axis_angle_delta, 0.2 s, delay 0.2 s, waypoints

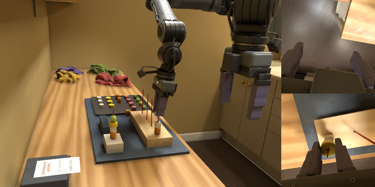R 441 16 144, 12 0 -99, 0 -100 0, 28. L 391 372 294, 0 0 -100, 0 -100 0, 94. Base. Camera 746 806 471, -27 -92 -30, -96 27 4

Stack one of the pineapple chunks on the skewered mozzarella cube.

right position: -0.1 -0.1 -2.9; rotation: 0.73 -0.60 -0.33 0.5; gripper: 2.6
left position: 0.0 0.0 -0.1
base: 0.0 0.1 0.0
